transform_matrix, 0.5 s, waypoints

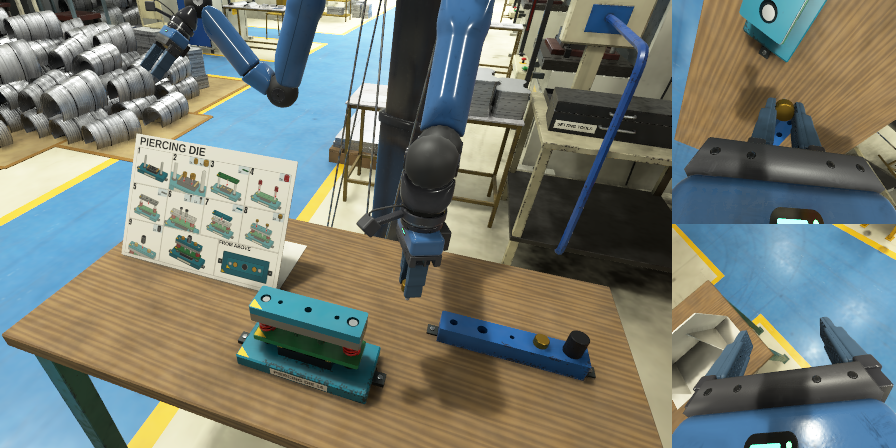R 403 -529 353, 70 -16 -69, -23 -97 0, 94. L 491 392 182, 3 2 -100, -70 -71 -4, 24. Base. Camera 960 608 650, -63 -52 -57, -65 76 3
right matrix: 0.677 -0.226 0.701 0.403 -0.157 -0.974 -0.162 -0.529 0.719 -0.001 -0.695 0.353; gripper: 0.094
left matrix: 0.709 -0.704 0.034 0.491 -0.705 -0.709 0.024 0.392 0.007 -0.041 -0.999 0.182; gripper: 0.024
base: 0.000 0.000 0.000

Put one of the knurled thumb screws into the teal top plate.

right matrix: 0.677 -0.225 0.701 0.403 -0.158 -0.974 -0.161 -0.530 0.719 -0.002 -0.695 0.353
left matrix: 0.897 -0.441 -0.002 0.613 -0.441 -0.897 0.002 0.253 -0.003 -0.001 -1.000 0.190; gripper: 0.000
